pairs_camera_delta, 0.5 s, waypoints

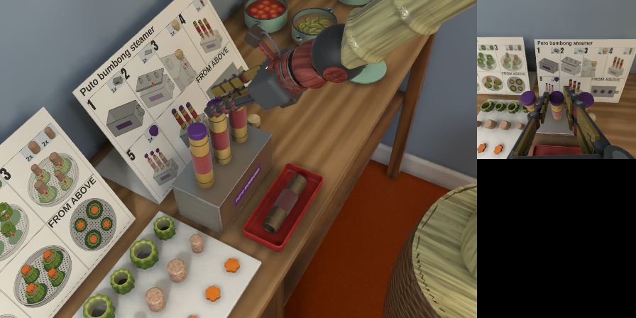R -33 -103 1001, -64 18 75, 44 -71 55, 31. Camera 964, -6 -64 -77

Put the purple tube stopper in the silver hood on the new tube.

position x=+0 y=+2 z=+2 rotation rx=-0.2 ry=+0.1 rz=-0.5 grip=+25
